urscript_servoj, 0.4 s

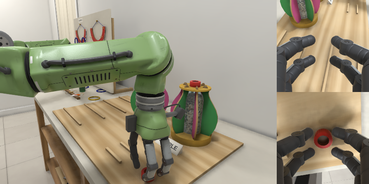R joints 32 -29 73 53 140 118 -140, 393 -389 788, 0 0 -100, -37 -93 0, 27, tips 19 -21 146, 18 22 146, -18 21 146, -18 -22 146. L joints 14 8 49 37 106 -128 43, 565 96 917, 3 -87 -50, -100 -3 0, 23, tips 18 20 146, 18 -19 146, -18 -20 146, -18 20 146. Torso joints 702. Base. Camera 117 -607 1066, 71 65 -27, 67 -74 1
servoj([0.5509, -0.5143, 1.2657, 0.9255, 2.4446, 2.0674, -2.4410]) # right
rq_move(200) # right
set_thumb([0.019, -0.021, 0.146]) # right
set_index([0.018, 0.022, 0.146]) # right
set_middle([-0.018, 0.021, 0.146]) # right
set_ring([-0.018, -0.022, 0.146]) # right
servoj([0.2387, 0.1357, 0.8517, 0.6510, 1.8486, -2.2332, 0.7507]) # left
rq_move(209) # left
set_thumb([0.018, 0.020, 0.146]) # left
set_index([0.018, -0.019, 0.146]) # left
set_middle([-0.018, -0.020, 0.146]) # left
set_ring([-0.018, 0.020, 0.146]) # left
set_torso([0.702])
set_base([0.000, 0.000, 0.0000])

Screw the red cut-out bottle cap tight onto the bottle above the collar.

servoj([0.5519, -0.5035, 1.2347, 0.9253, 2.4648, 2.0319, -2.4226]) # right
set_thumb([0.019, -0.022, 0.147]) # right
set_middle([-0.018, 0.022, 0.146]) # right
rq_move(208) # left
set_index([0.018, -0.020, 0.146]) # left
set_middle([-0.018, -0.021, 0.146]) # left
set_base([0.000, 0.000, -0.0001])
